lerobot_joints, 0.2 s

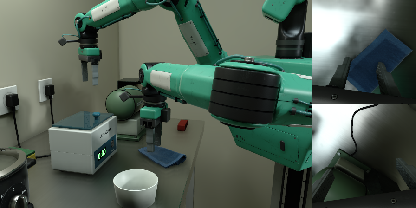R joints 140 -11 118 98 42 74 113, 491 -518 204, 0 0 -100, 0 -100 0, 110. L joints 99 -3 -90 98 -81 88 -130, 417 -162 49, 0 0 -100, -77 -63 0, 46. Torso joints 545. Camera 820 517 351, -50 -84 -22, -86 51 1
{"right_j1.pos": 139.7, "right_j2.pos": -11.0, "right_j3.pos": 117.9, "right_j4.pos": 97.7, "right_j5.pos": 41.7, "right_j6.pos": 74.1, "right_j7.pos": 113.0, "right_grip.pos": 100, "left_j1.pos": 99.4, "left_j2.pos": -3.5, "left_j3.pos": -90.3, "left_j4.pos": 97.7, "left_j5.pos": -81.2, "left_j6.pos": 87.9, "left_j7.pos": -129.8, "left_grip.pos": 42, "t1.pos": 545.2}

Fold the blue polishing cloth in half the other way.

{"right_j1.pos": 139.8, "right_j2.pos": -11.0, "right_j3.pos": 117.9, "right_j4.pos": 97.7, "right_j5.pos": 41.7, "right_j6.pos": 74.2, "right_j7.pos": 113.0, "right_grip.pos": 100, "left_j1.pos": 98.2, "left_j2.pos": -3.4, "left_j3.pos": -90.1, "left_j4.pos": 97.3, "left_j5.pos": -82.2, "left_j6.pos": 88.3, "left_j7.pos": -148.4, "left_grip.pos": 42, "t1.pos": 544.9}
